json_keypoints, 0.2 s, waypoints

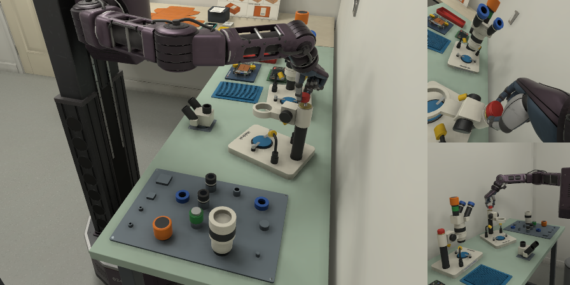R 617 -73 224, -2 0 -100, 52 85 -2, 16, tips 13 20 104, 13 58 105, 6 38 53, -8 35 48, -18 34 43. Base. Camera 619 -914 651, -23 78 -59, 96 29 0
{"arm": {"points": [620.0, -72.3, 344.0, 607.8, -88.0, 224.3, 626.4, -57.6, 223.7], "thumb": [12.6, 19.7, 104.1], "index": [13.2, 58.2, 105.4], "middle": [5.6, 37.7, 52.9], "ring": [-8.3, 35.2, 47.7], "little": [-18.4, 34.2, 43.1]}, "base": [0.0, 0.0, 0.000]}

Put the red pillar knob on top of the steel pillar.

{"arm": {"points": [628.2, -74.3, 342.1, 619.6, -83.8, 222.4, 630.4, -66.3, 222.0], "thumb": [13.9, 34.5, 100.3], "index": [15.0, 42.7, 101.2], "middle": [5.7, 37.8, 52.9], "ring": [-8.4, 35.3, 47.6], "little": [-18.2, 34.7, 43.1]}, "base": [-0.1, 0.0, 0.000]}
